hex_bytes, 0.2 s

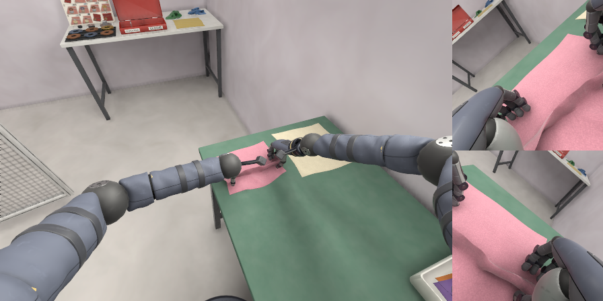R 199 647 524, -7 100 0, -42 -3 91, 32, tips 15 22 123, 21 68 125, 4 71 125, -13 64 122, -28 66 109. L 20 647 460, 7 100 2, 15 1 -99, 67, tips 14 -4 124, 21 -87 125, 4 -86 125, -13 -87 122, -28 -89 109. Base. Head 0 48. Camera 662, 0 74 67, 100 0 0

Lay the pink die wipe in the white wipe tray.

8078027E980880A7F2A2F80080080080081F8007FE80E8078008508007FF8508007FA8047E680A8037F85598057C780080182F8008078507FA7FF8498007FE840800800800800800800
